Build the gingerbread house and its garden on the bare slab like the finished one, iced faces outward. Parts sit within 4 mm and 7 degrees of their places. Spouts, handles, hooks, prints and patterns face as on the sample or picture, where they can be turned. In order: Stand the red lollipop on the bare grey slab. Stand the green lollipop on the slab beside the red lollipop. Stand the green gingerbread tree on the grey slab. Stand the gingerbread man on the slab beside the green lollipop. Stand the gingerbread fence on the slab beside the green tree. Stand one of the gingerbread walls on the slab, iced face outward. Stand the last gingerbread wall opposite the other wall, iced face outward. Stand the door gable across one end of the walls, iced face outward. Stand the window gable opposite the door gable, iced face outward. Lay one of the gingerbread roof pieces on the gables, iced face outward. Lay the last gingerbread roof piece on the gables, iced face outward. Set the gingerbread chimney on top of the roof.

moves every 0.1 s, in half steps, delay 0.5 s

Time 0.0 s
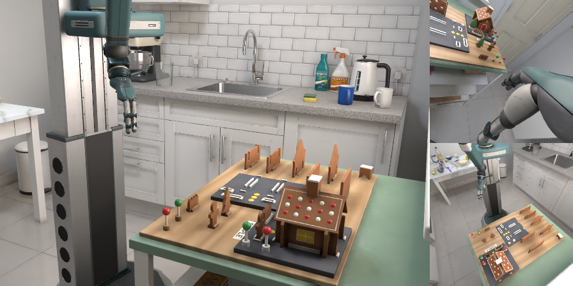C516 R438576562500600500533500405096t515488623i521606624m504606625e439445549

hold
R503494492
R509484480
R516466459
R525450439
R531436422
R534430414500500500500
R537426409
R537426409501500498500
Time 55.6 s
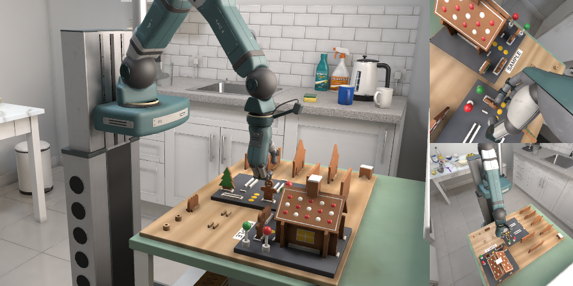C516 R537594512534580549457560433016t515511613i521548612m506536591e482474552

R403510499502578501500m499500504
R388512500502592501500
R381512501502600501500m500500501
R380512505502606501500
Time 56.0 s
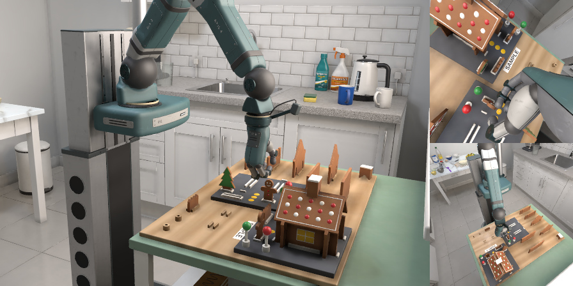C516 R535594511538580547452560436010t515511613i519536606m506536598e481474552

R385514507502604501500
R394518506502598501500
R410520505502588501500
R437524504502562501500
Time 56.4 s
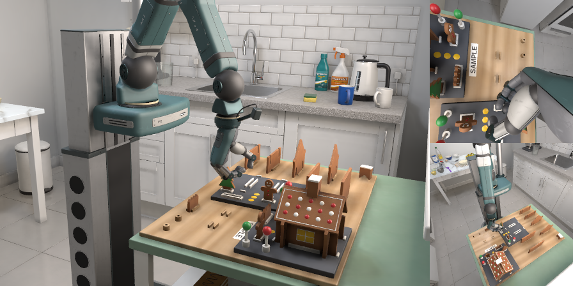C516 R516596510557580520425561472009t515511613i519534605m505536603e473469553

R463524502502536501500
R485518501502516501500
R496508499500506500500
hold
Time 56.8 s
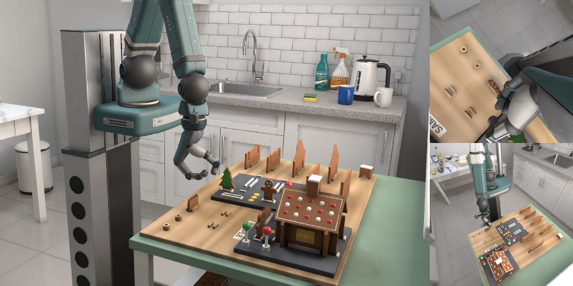C516 R493600509556580477426561529009t515511613i519534605m505536603e464465555

R500498500
R500502500
R500514500
R502530501
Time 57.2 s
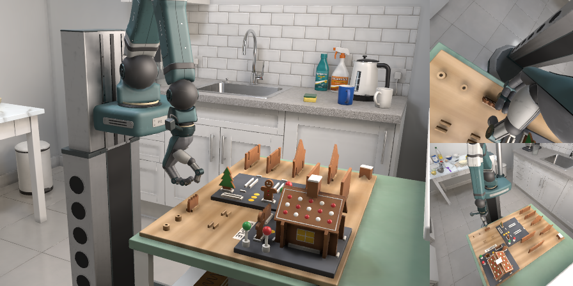C516 R486604509549580465435560547009t515511613i519534605m505536603e462465552

R502544501
R500548500
R500542500
R500530500
R499516502
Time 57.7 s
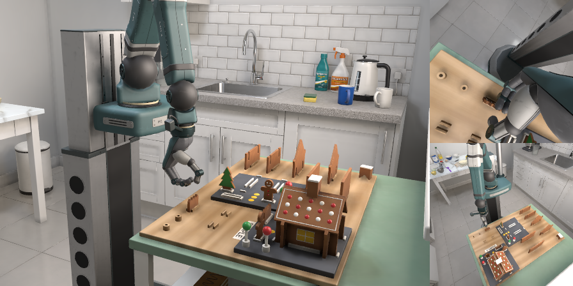C516 R486605509549580465435560546009t515511613i519534605m505536603e463466551

hold
R500500500
hold
Rt495504500
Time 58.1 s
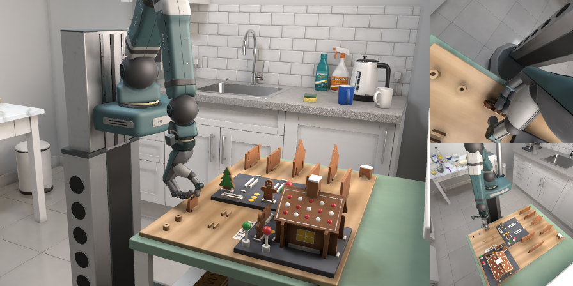C516 R486614509549580465435560546009t515511613i519534605m505536603e467472544

Rt494507500
Rt495507500
Rt497506500
Rt498506500
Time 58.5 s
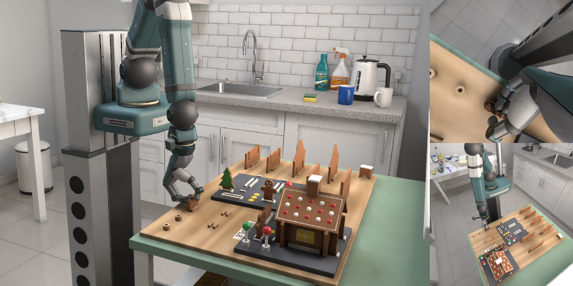C516 R486616509549580465435560546009t515511613i519534605m505536603e468473542

Rt498506500i500500499
hold
Rt499503499
Ri500499500
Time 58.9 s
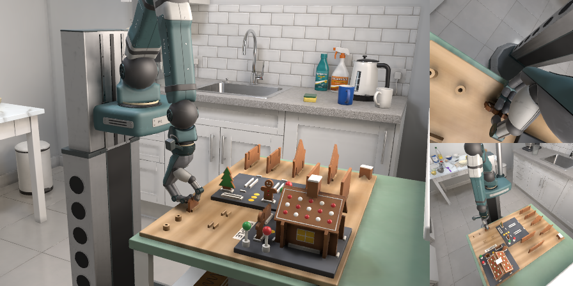C516 R486616509549580465435560546004t510516614i519534605m505536603e468473542

Rt500502499
hold
hold
R500490500
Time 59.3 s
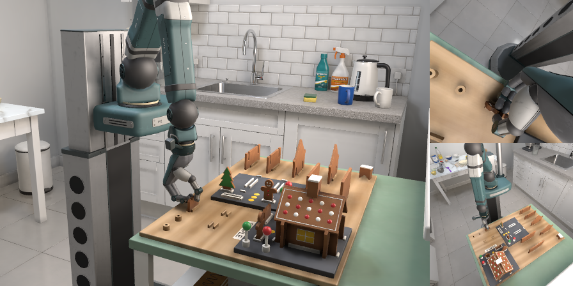C516 R486616509549580465435560546002t509519616i520535605m505537603e467473542

R502478501500494500500
R512470502500474500500
R524470504500452500500t500503499
R538476507500430500500
R548484508500416500500
R552488507500410500500
R556490509500408500500
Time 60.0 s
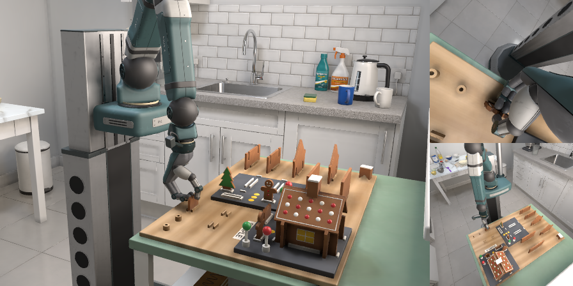C516 R486613509550580465434560545002t509519616i520535606m505537603e467471544

R558490509500406500500
R562490511500408500500
R559494512500414500500
R555500513500422500500
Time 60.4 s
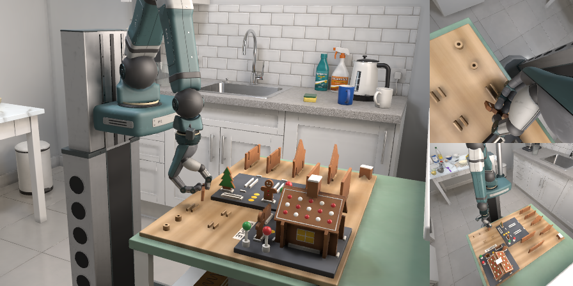C516 R494608512560580491421560512002t508519616i520535606m505537603e467469548

R539510509500442500500
R525516507500464500500
R509514503500484500500
R502506501
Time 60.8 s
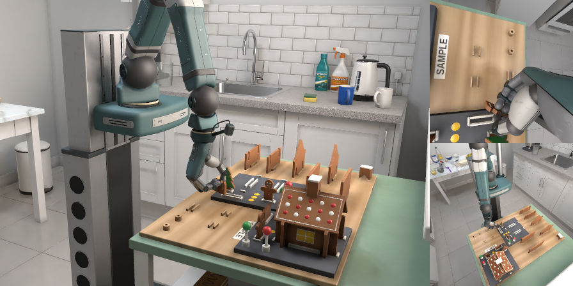C516 R505606515552580530430560461002t508519616i520535606m505537603e471470549

hold
hold
R498506499505504504500
R498514499510506508500
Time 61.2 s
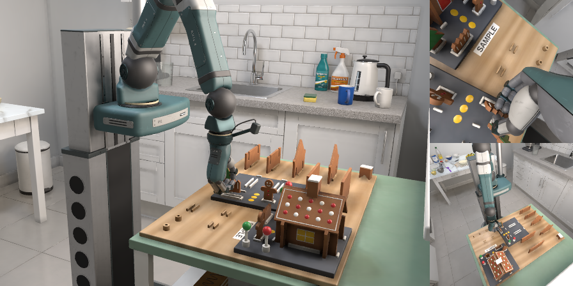C516 R513608518535580549453560436002t508519616i520535606m505537603e476473548

R501518498
R500516500
R500510500500500500500
hold
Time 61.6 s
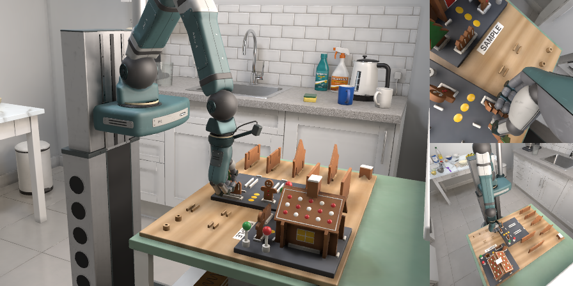C516 R514609518534580550453561436002t508519616i520535606m505537603e477474547

hold
hold
Rt500502499
Rt500501500
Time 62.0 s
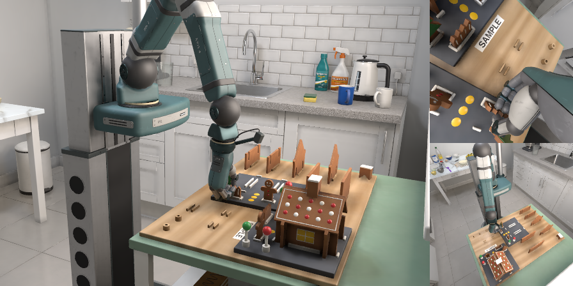C516 R513612518532579552450561438002t508519616i520535606m505537603e479476545

R500498500t500499502i500501500
Rt500498505i501503502
Rt499499504i501505502
R500498500t502485507i501528505m500501486
R500488500t507481505i498541510m501503479
R500476500t504486502i497533507m501504480
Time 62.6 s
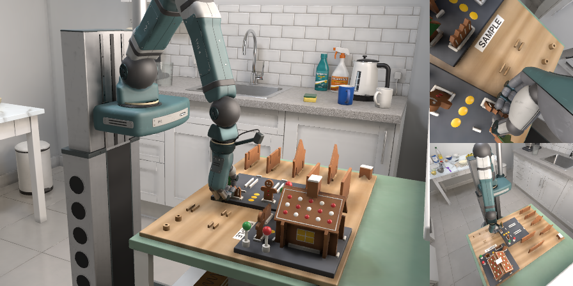C516 R513612518532579552450561438002t508519616i520535605m505537603e479477545

R500458500t504496499i496521502m501505487
R499448502t502503499i497509499m500503495
R500452500t502505498i498505499m500502497
R500466500t501507493m500502497
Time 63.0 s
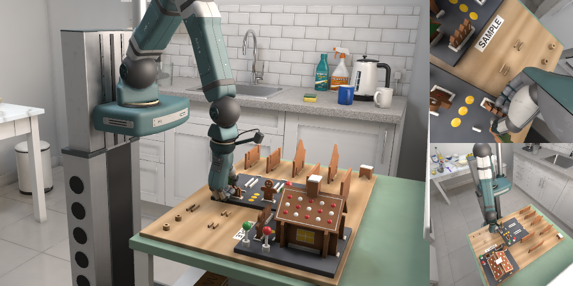C516 R513612518532579552450561438012t508514622i520544608m505536599e479477545

Rt500507490
R500496500t499504493
Rt500501497
Rt500501498
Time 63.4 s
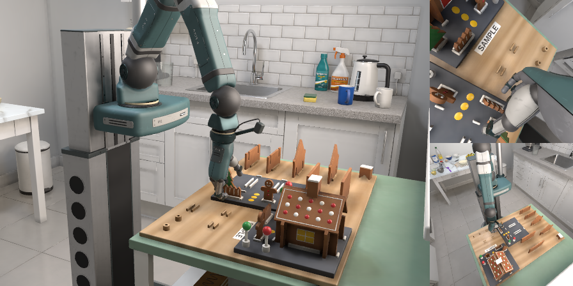C516 R513604518532579552450561438044t514502624i516580615m506542577e476472549

Ri505494503m500495501
Rm500497503
Ri505492502m500498504
Ri504490501m500499505
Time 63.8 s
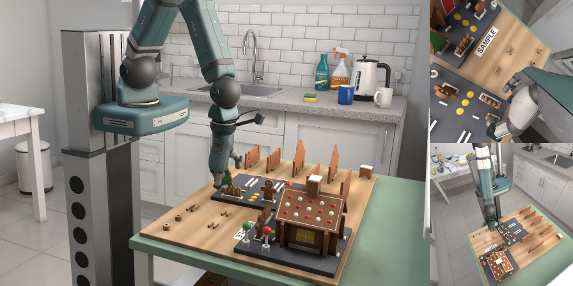C516 R513600518532579552450561438038t515510615i515582615m506544574e474470551

Ri502489500m500498505
Ri501489499m500498504
Ri499489498m500498505
Ri499489497m500499505
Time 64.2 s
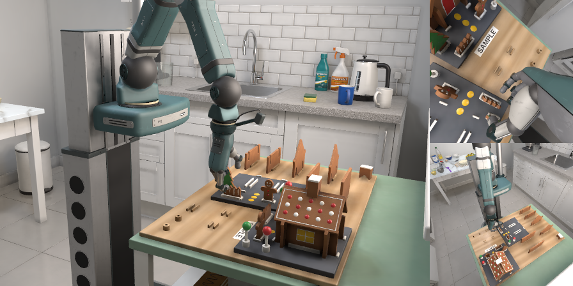C516 R513600518532579552450561438032t515511613i520577617m506540576e474470551

Ri499489497m499499505
Ri499490497m499499505
Ri499490496m500499505
Ri499490496m500499505
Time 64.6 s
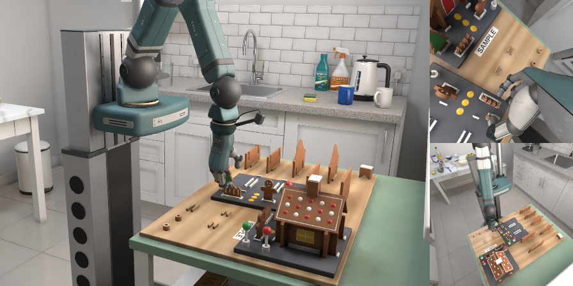C516 R513600518532579552450561438025t515511613i523564617m506538583e474470551

Ri499490495m500500505
R500496500500498500500i499491495m500500505
R501484503500494500500i499492495m500500505
R506470508500484500500m500500505
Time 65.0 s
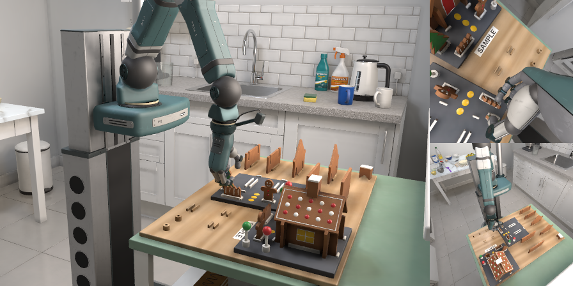C516 R513600518532579552450561438017t515511613i521550613m505536590e474470551

R515466524501454498500m500500505
R526470543503424497500m500500504
R534482556503404497500
R535494563501396496500
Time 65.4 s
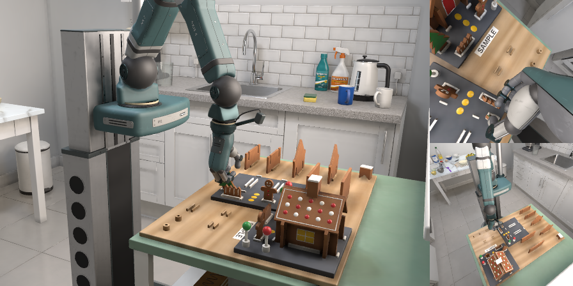C516 R513599518532579553451561438011t515511613i520538607m506536596e474470551

R536500567502394494500
R535502571501392496500
R532502574503392497500
R528502577503392497500
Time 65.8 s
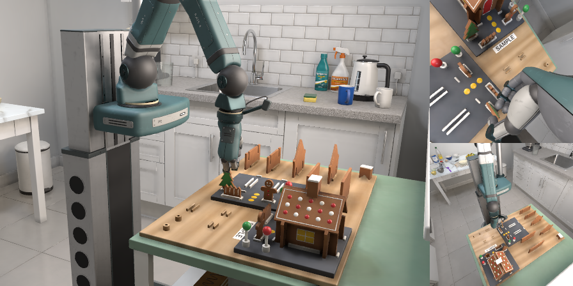C516 R516593525510578562479563425009t515511613i519534605m505536602e473467556

R525502581503392497500
R523502582501392496500
R518500582501392496500
R514500583503392499500
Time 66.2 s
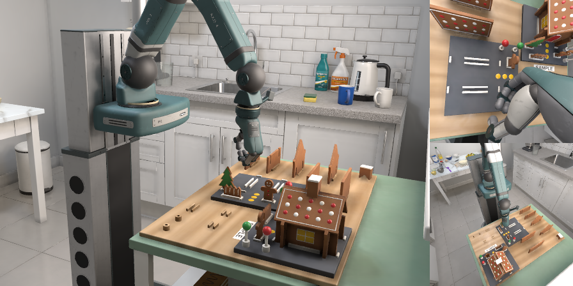C516 R522593539466577554539563433009t515511613i519534605m505536603e478467562

R508502581503392499500
R506502580503392499500
R502502579501392498500
R499502576501392498500
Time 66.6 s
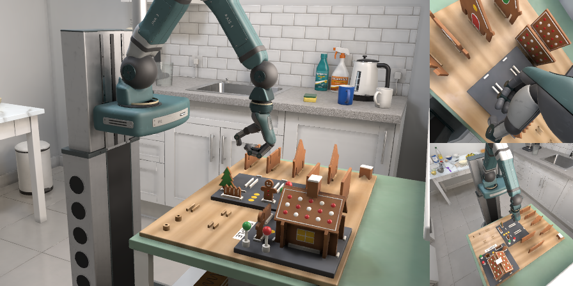C516 R526593555439578516576563481009t515511613i519534605m505536603e483467570

R499502571501392498500
R497502569501392498500
R497502564501394498500
R496502562500392500500
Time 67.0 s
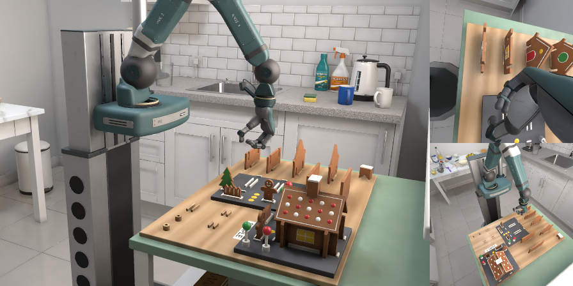C516 R528594570446579470567562541009t515511613i519534605m505536603e484466580

R498500556500392500500
R499502552500392500500
R501506547501398498500
R501510540501410498500
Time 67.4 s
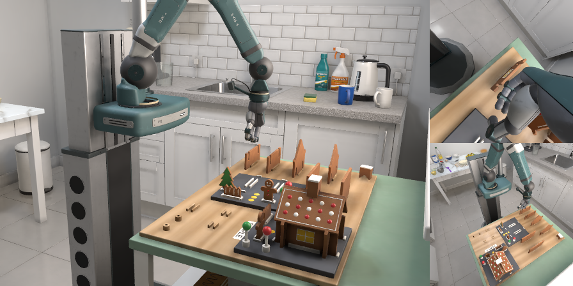C516 R529594584484580442520560577009t515511613i519534605m505536603e483465589

R503516528500434500500
R500522517500458500500
R502516507500480500500
hold
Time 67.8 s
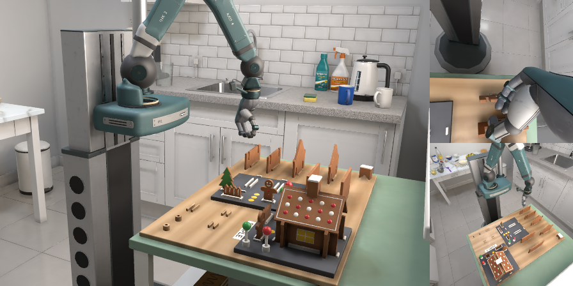C516 R531594596529580448460560569009t515511613i519534605m505536603e480463595

hold
hold
R500516500
R500534500
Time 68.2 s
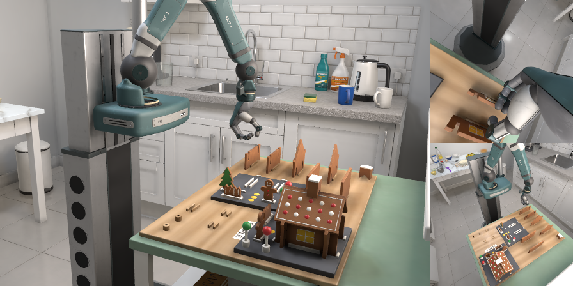C516 R532598602549580465435560547009t515511613i519534605m505536603e481464599

R500548500
R500550500
R498544499
R500532500
R500516500
